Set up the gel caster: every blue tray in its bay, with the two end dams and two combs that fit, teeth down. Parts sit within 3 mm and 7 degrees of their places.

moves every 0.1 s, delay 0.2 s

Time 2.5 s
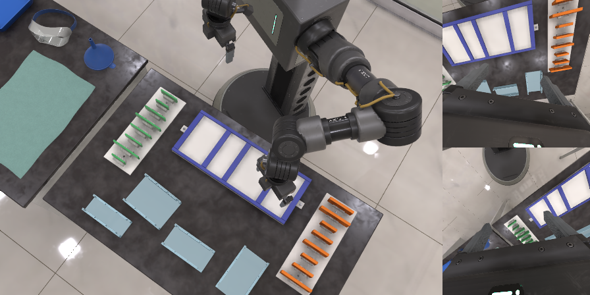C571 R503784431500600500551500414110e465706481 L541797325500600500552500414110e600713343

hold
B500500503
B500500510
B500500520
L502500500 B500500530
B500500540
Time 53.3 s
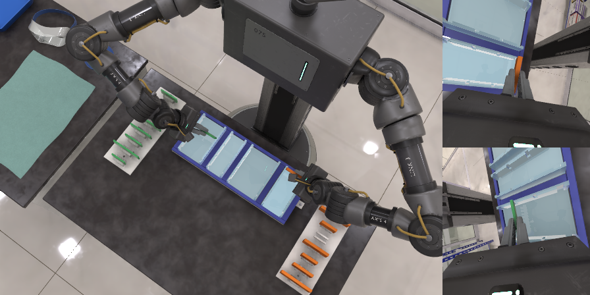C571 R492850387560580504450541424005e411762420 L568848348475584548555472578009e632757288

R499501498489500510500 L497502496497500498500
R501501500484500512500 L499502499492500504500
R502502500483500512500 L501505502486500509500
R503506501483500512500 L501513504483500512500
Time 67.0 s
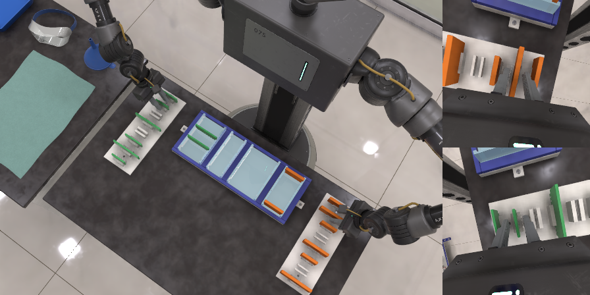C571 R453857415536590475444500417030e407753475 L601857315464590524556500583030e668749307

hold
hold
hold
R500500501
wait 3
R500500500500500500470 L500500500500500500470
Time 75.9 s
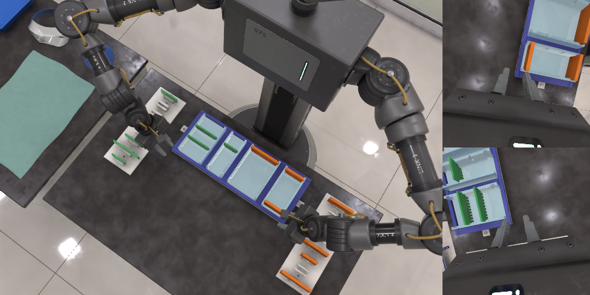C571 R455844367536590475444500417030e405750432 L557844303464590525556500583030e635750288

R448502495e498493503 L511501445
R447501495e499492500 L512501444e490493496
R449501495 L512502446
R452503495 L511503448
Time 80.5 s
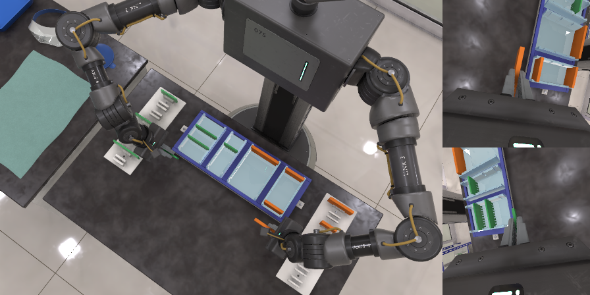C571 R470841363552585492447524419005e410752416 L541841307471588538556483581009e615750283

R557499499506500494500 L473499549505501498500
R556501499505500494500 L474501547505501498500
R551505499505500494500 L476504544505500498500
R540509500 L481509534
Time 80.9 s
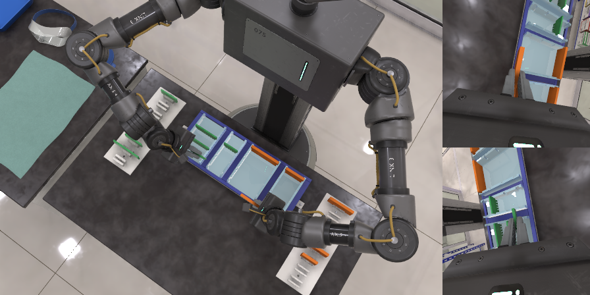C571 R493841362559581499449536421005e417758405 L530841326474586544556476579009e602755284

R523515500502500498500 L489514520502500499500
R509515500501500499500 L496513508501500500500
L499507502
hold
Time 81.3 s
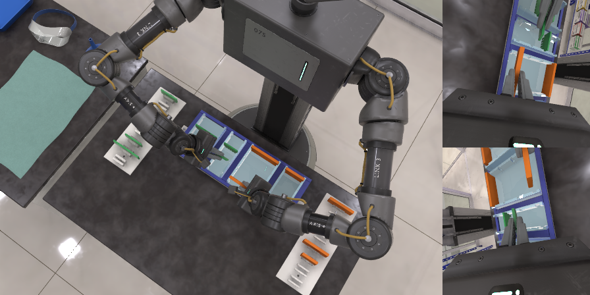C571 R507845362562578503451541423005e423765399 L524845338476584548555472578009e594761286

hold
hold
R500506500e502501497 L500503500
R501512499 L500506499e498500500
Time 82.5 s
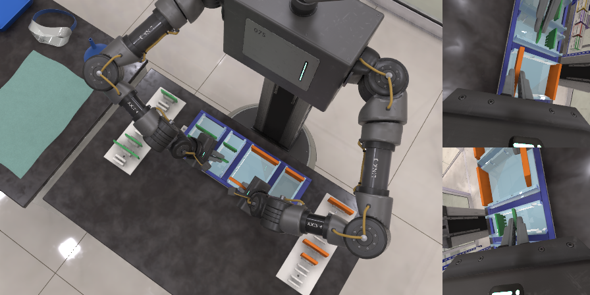C571 R506851363560580504450542424005e425766396 L524848338476585547555472579009e592761286

R500502499484500512500 L500502499492500503500
R501503500482500511500 L501505503486500508500
R502506501483500511500 L502512504484500511500
R503508501484500511500 L503518504485500511500
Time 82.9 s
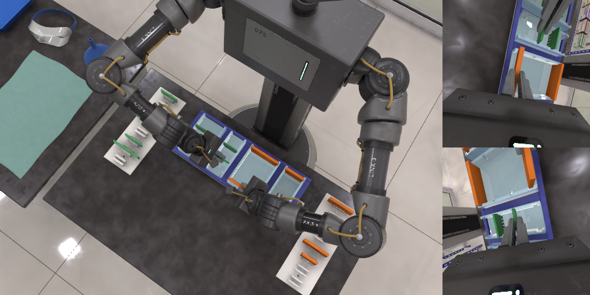C571 R507851363547588492445522419005e425766396 L524849338475588540555478581009e592762286

R502505500490500507500 L503514503490500507500
R501502501
hold
R500501501500500500500 L500501501500500500500
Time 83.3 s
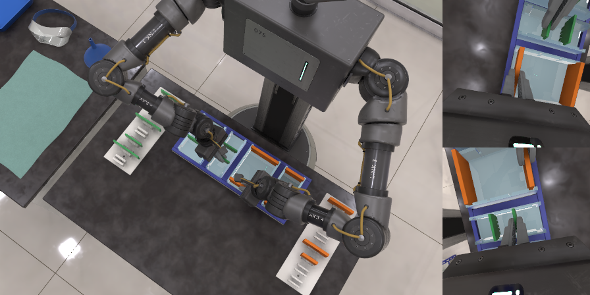C571 R508853363536590476444500417005e426769397 L525854339464590525556500583009e595767287

hold
hold
hold
R500501500500500500525 L500501500500500500521
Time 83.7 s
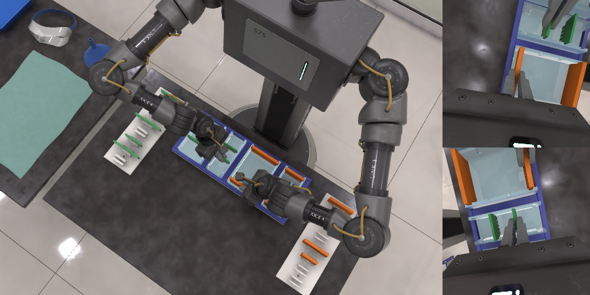C571 R508854363536590475444500417005e426769397 L525854339464590524556500583009e596767287

hold
hold
hold
hold
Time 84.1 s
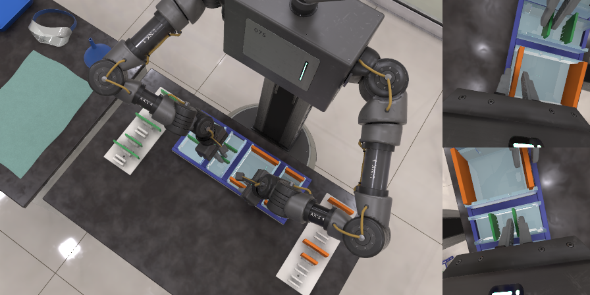C571 R508854363536590475443500417026e426770397 L525854339464590524556500583030e596767287

hold
R500495500 L500495501
R500487500 L500486500
R497478502 L503477498
R491472506e490473500 L510472495
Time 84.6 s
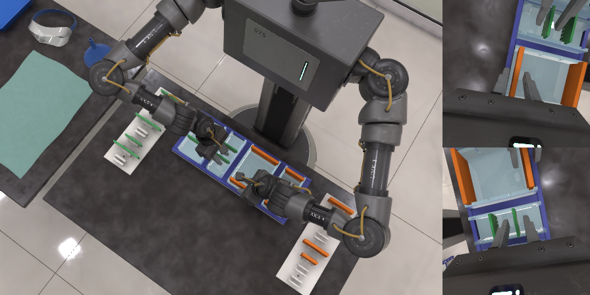C571 R508853363536590475443500418030e426768396 L525853339464590524556500583030e596766287

R478475511 L524476489
R464486519 L540487482
R453497526 L551497477e561488499
R449501528 L554501476
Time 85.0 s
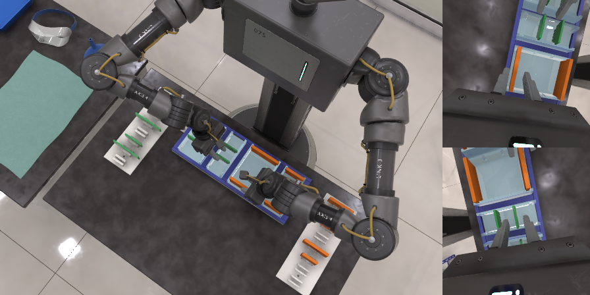C571 R502843366536590475443500418030e419759402 L531844336464590524556500583030e606758284

R448502528 L554501475
R448502528 L555502476
R448502528e483486562 L555502475
R449502527e488484558 L554502475
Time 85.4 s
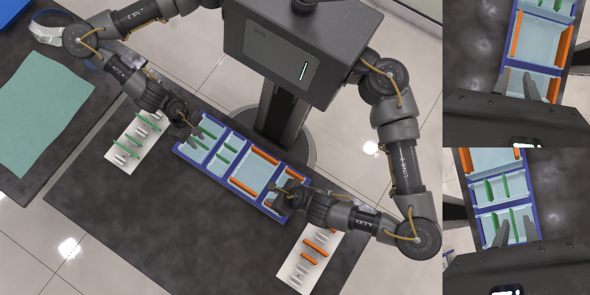C571 R481843377536590475444500417030e407756428 L552844326464590524556500583030e633754288

R449502527 L554502474
R448502528 L555502474
R449503528 L554503475
R451503526 L552503477
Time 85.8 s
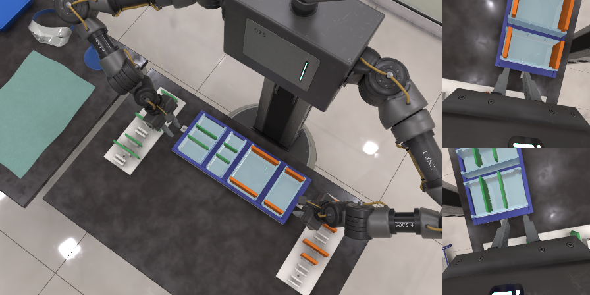C571 R461844388536590475444500417030e404750451 L574844316464590524556500583030e655749297

R460506520 L542507481
R474512513 L528512487
R487513506 L513513493
hold
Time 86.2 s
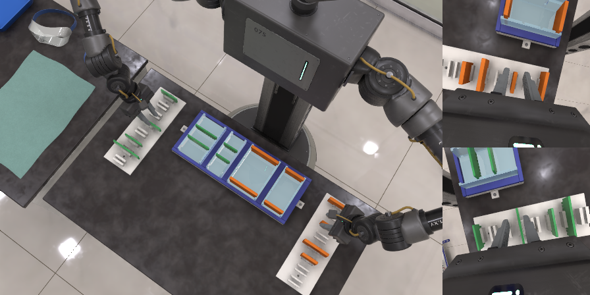C571 R443846397536590475444499417030e405748464 L593846308463590524556500583030e667747305

hold
hold
hold
hold
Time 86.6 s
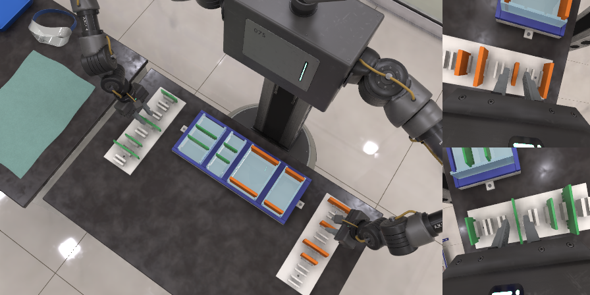C571 R441849398536590475444500417030e405749464 L595849306464590525556500583030e667748305

hold
hold
L499500499
hold
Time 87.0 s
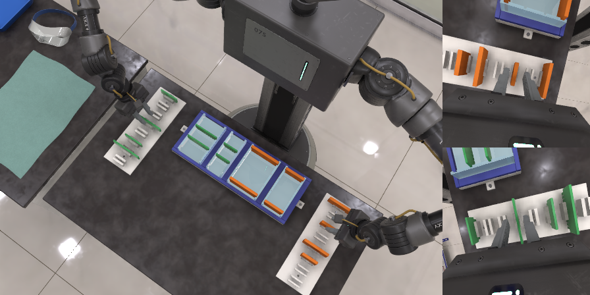C571 R441848398536590475444500417030e405749464 L595849306464590524556500583030e666748305

hold
hold
R500505500 L500505500
R500510500 L501510500
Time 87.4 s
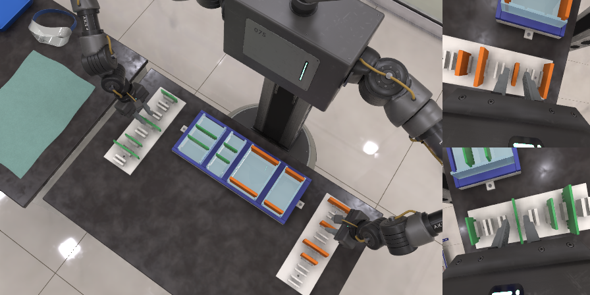C571 R441848398536590475444500417030e405749464 L595849306464590524556500583030e666748305

R500514500 L501514501
R500514500 L500514500e492503494
R501514500 L500513500e492503494
R500512500e500504493 L500512500e495503496
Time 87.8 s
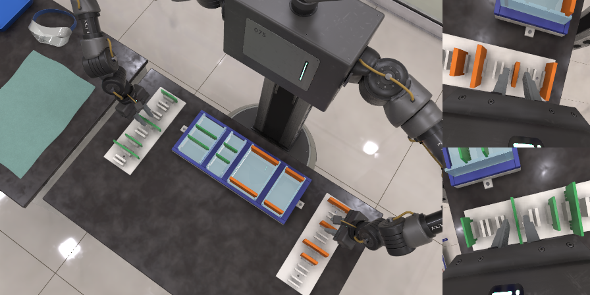C571 R441853398536590475444500417030e405751462 L595854306464590525556500583030e664749303

R500508501 L501508501e497503498
Le498502499
hold
hold
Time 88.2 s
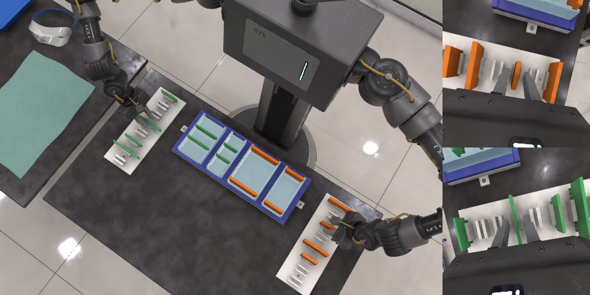C571 R441857398536590475444500417030e405753461 L595857306464590524556500583030e663750302

hold
R500500500500500499470
hold
hold
hold
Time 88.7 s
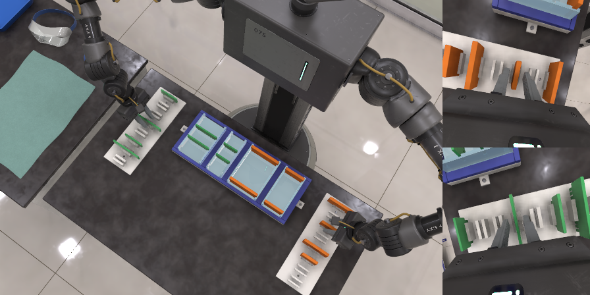C571 R441856398536590475444500417027e405753461 L595857306464590524556500583030e663750302

hold
hold
R500495500
R500487500
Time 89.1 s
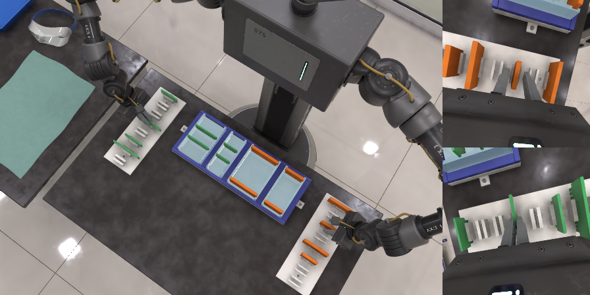C571 R441856398536590475444500417005e405753461 L595857306464590524556500583030e663750302

R502477500
R505469498
R515469494502499499500
R528474487503499498500
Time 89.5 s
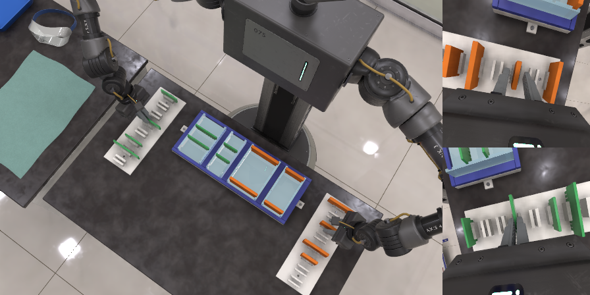C571 R442849398536590475443500418005e405749464 L595857306464590524556500583030e663750302

R540483482504499496500
R549492478505500496500e498504454
R552498477506500496500e500507446
R555499477505500495500e504508442
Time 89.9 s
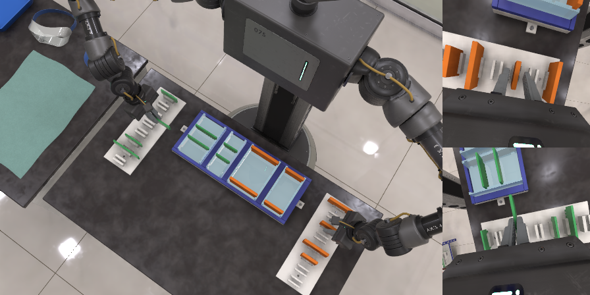C571 R456841391540590480444506417005e403748453 L595857306464590524556500583030e663750302

R554499477505500495500e508511443
R555499477505500495500e512513442
R555499476505500495500e516514442
R555500476505500495500
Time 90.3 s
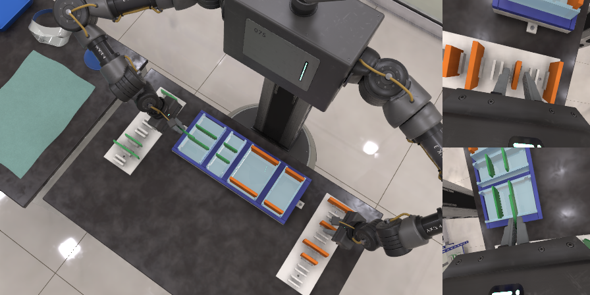C571 R478841382545588487445516418005e406752430 L595857306464590524556500583030e663750302

R554499476505500495500
R554499477505499495500
R554499477505499496500
R554499477505500496500e534510450
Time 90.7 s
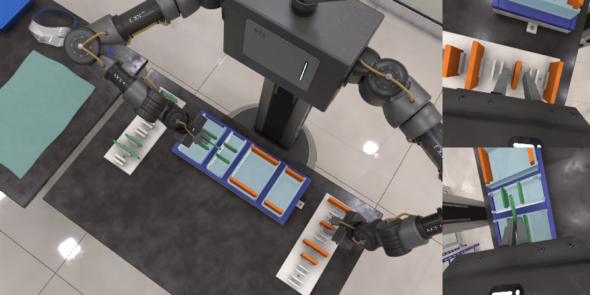C571 R500841373551586494447526419005e415758408 L595857306464590524556500583030e663750302

R554499477505500495500e536510454
R554499477505500495500
R552501478505500496500
R550503478505500496500
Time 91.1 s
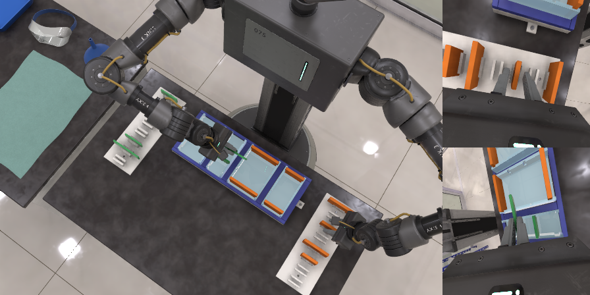C571 R521841363556583501449535422005e430762389 L595857306464590524556500583030e663750302

R539509483503500496500
R522515490
R508515497500500499500
R500509500
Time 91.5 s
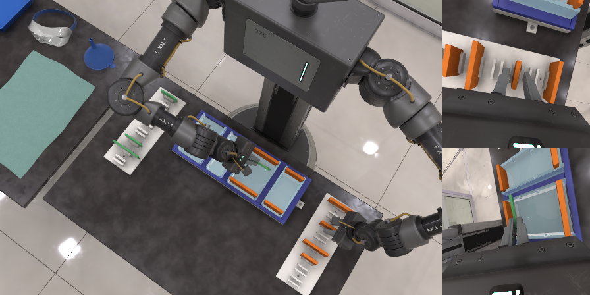C571 R537844357560580505451541423005e443768379 L595857306464590524556500583030e663750302

R499503501
hold
hold
R501506499
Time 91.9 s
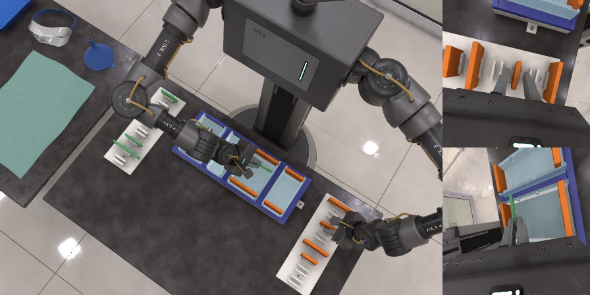C571 R537846357560580505451542423005e443770379 L595857306464590524556500583030e663750302

R501512499
R501512500500501500500
R500507500
R498503501
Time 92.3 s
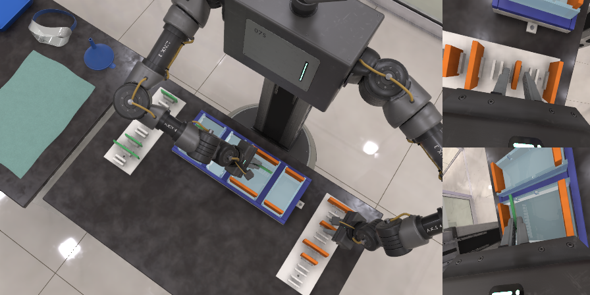C571 R538850356560580505451542424005e444772380 L595857306464590524556500583030e663750302

R497501502501500501500
R497501502502500503500
R499501500501500504500
R500502498495500507500
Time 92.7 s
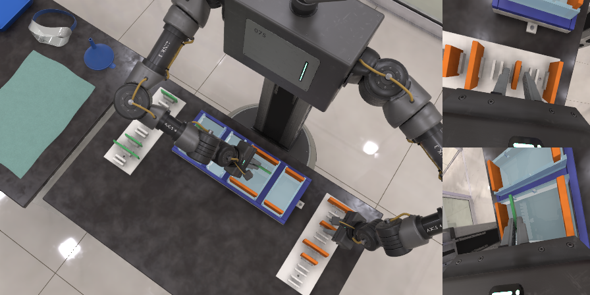C571 R537851357559581505450542424005e445772379 L595857306464590524556500583030e663750302

R500501498489500510500
R501501500484500512500
R502502501483500512500
R503506502483500511500
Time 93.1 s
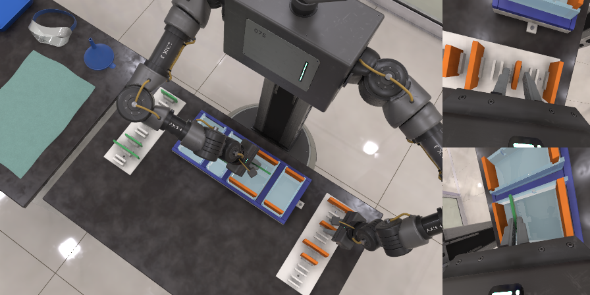C571 R537851356548587495445525420005e447770377 L595857306464590524556500583030e663750302

R503508502484499510500e516504492
R502506502490500507500
R501501501496500503500
hold
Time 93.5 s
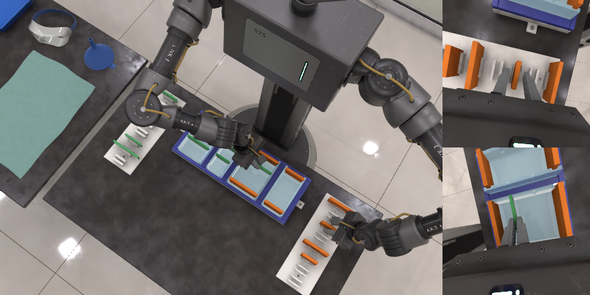C571 R538853357536590476444501417005e453771374 L595857306464590524556500583030e663750302

hold
R500501501500500500525 L499500500500500500470
hold
hold
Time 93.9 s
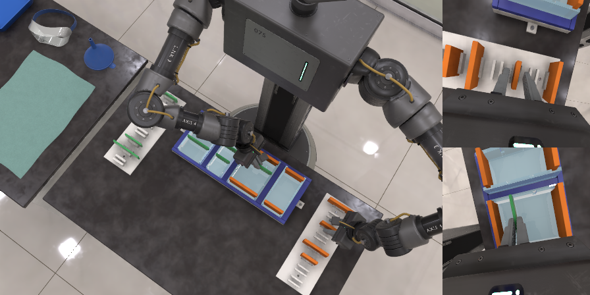C571 R538854357536590475444500417010e453771374 L595857306464590524556500583024e663750302

hold
R500498500 L500498500
R500492500 L500492500
R499483500 L500483500
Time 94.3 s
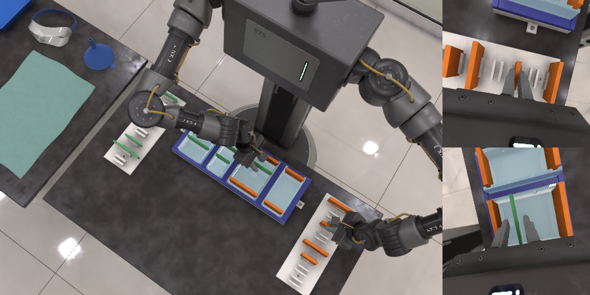C571 R538854357536590476444500417030e453771373 L595857306464590524556500583009e663750302

R494475501 L498475502
R487472502 L495469505
R471479504 L486470512502500499500
R456490506 L476475520503501499500
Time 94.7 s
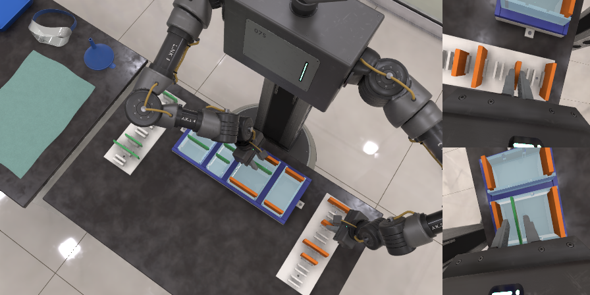C571 R536845357536590475444500417030e451764372 L594848307464590524556500583009e666747305

R445498507 L466485527504501498500
R443501508 L460492532504501498500
R444502508 L458497535504500499500
R446502508e459490546 L459499536504500499500e459510476
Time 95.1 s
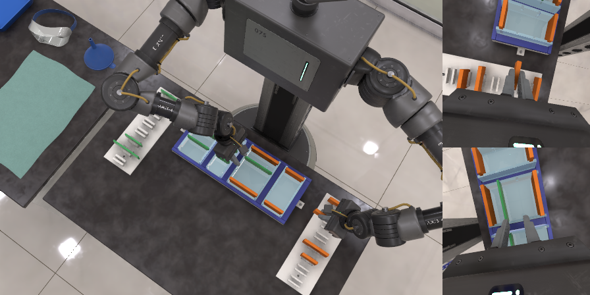C571 R516843360536590475444500417030e433760385 L582841317466590529557495582009e659747299

R445501507 L460500537505500499500e453512477
R444501507 L459499537505500499500e450511478
R444502508 L459499537505500499500
R444501508 L459499538504500499500
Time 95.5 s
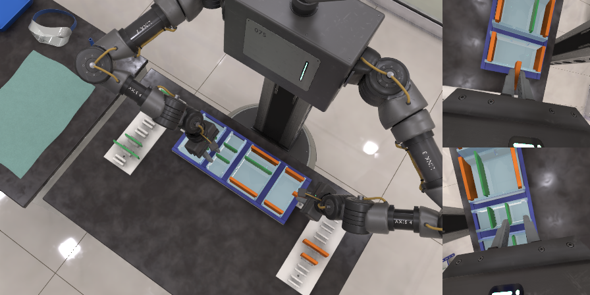C571 R495843363536590475444500417030e417756404 L566841331467588534556489582009e641752290

R444501508 L460500539504500499500
R445501507 L462499539504500500500
R445501507 L463499540505500500500e442515497
R444501507 L463499541505500499500
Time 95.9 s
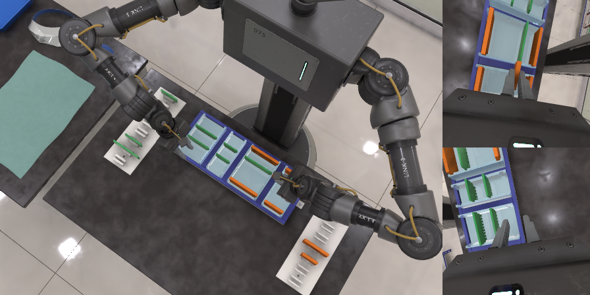C571 R472844366536590475444500417030e408752422 L550841346469587539556484581009e619759285

R444501508e492488529 L463500542504500499500
R444502508e494489524 L463499542504501499500
R444502507 L464499542504501499500
R445501507 L465500542504500499500
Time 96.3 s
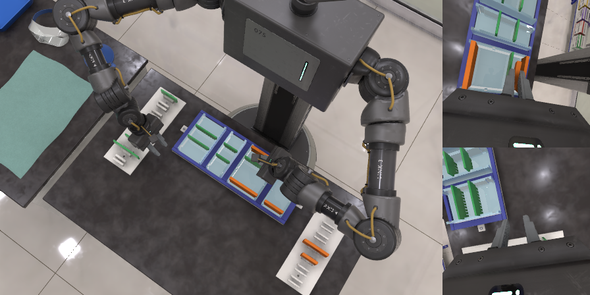C571 R450844369536590475444500417030e405748434 L535841363470584544556478580009e595764287

R448502507 L468502540504500499500
R452504507 L472506535504500499500
R466508505 L481511522
R481511502 L491515511e491513509
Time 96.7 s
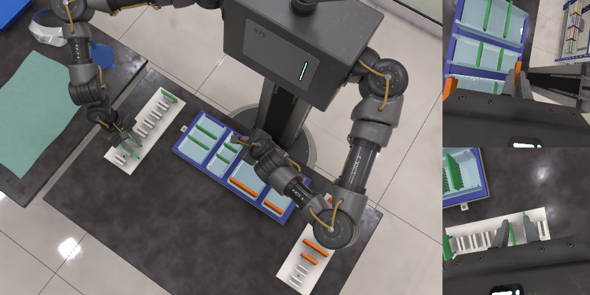C571 R429845371536590475444500417030e404746440 L522842379472582549556472578009e574771294

R494509500 L498511503e498507504
hold
hold
R500500501 L501500500
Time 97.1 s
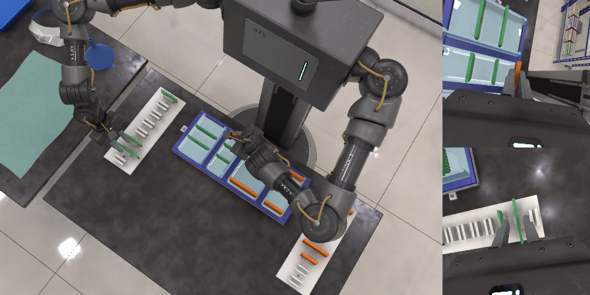C571 R424848372536590475444500417030e404748439 L519846382472582550556472578009e572774296

hold
hold
hold
L501500499
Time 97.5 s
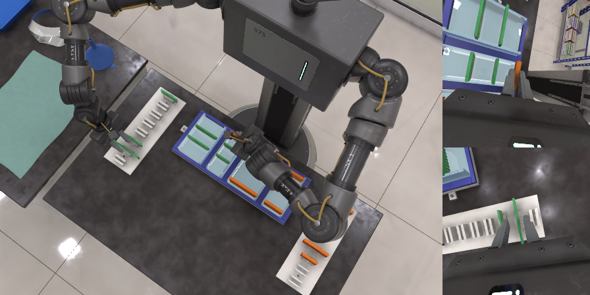C571 R423848372536590475444500417030e404748440 L519846382472582550556472578009e572774296

hold
R500500500 L501500500
hold
hold
hold
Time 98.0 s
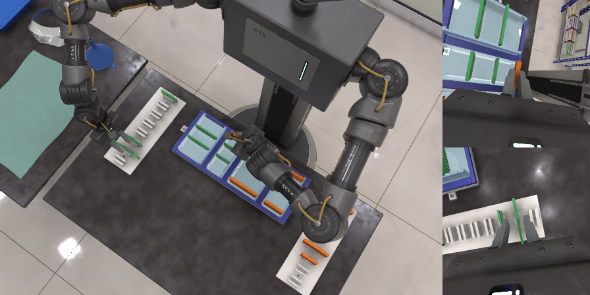C571 R423848372536590475444500417030e404748439 L520846382472582550556472578009e572774296

R500502500 L500503500
R500505500 L499505501
R500508500 L499505501501500500500
R500509500 L500503500
R501509500 L502502498500500500500
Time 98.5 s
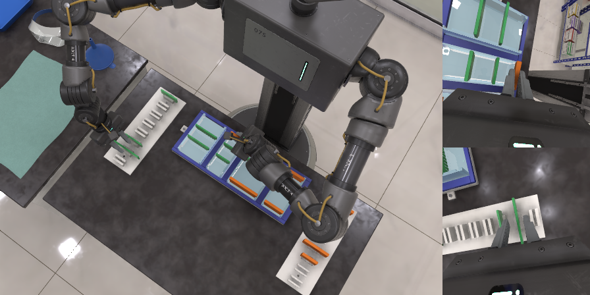C571 R423850372536590475444500417030e404749439 L519848382472582550556472578009e572775296

R501508500 L504501498499500499500
R500508499 L502502499496500496500
R500508499 L500502500495500493500
R500508500 L498502499496500493500
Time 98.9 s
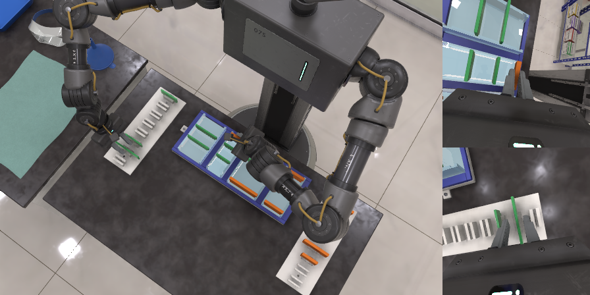C571 R423854372536590475444500417030e405751438 L520848381473583549555472578009e572775297

R500507501 L497502497497500497500
L499502499492500504500
R501501499 L501505502486500509500
L502513504483500512500
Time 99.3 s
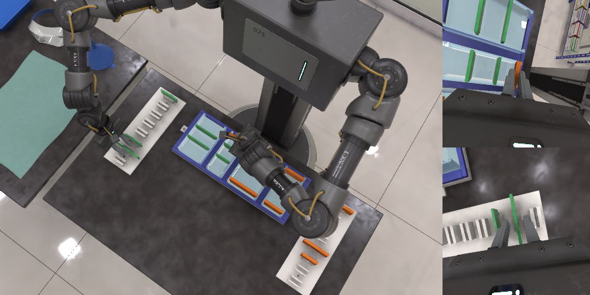C571 R423856372536590475444500417030e405753437 L519849381477587544554474580009e565773298

L502519504484500511500
L501514503490500507500
L501505502496500503500
L501502500
